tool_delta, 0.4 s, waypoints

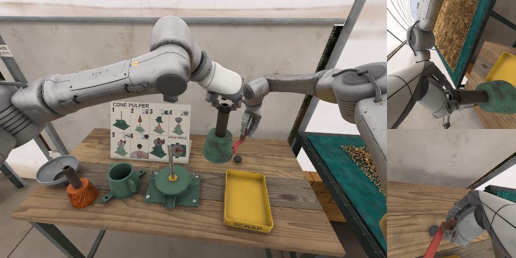R 239 496 656, -24 93 -27, 61 36 71, 19, tips 16 33 134, 25 68 135, 6 68 135, -11 63 132. L 88 238 437, 13 80 58, -97 0 22, 9, tips 16 -33 134, 17 -68 136, 7 -49 67, -11 -47 60. Base. Head -9 36. Camera 1537, 0 59 81, 100 0 0

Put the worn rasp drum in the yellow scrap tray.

R500499499500500500485t499516495i498489497m501495498r500500500 L553387573506499507491t504460480i509544476m500500500r500500500 B500500500
